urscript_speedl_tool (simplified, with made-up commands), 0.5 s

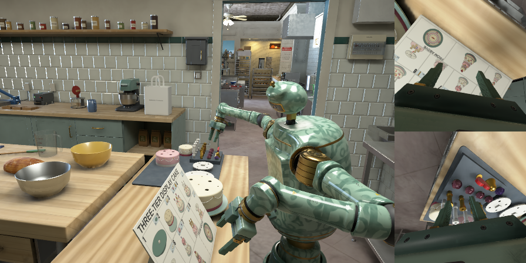R 108 518 1757, -31 93 -22, 57 0 -82, 42. L 80 503 702, -51 81 29, 2 34 -94, 80. Base. Camera 637, 0 26 97, 100 -1 0

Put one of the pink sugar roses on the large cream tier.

right: speedl(in_tool([0.036, -0.008, 0.068, 0.02, -0.02, 0.01]), a=5)
right: rq_move(158)
left: speedl(in_tool([0.000, 0.000, 0.000, 0.00, 0.00, 0.00]), a=5)
left: rq_move(69)
set_base([0.000, 0.000, 0.000])
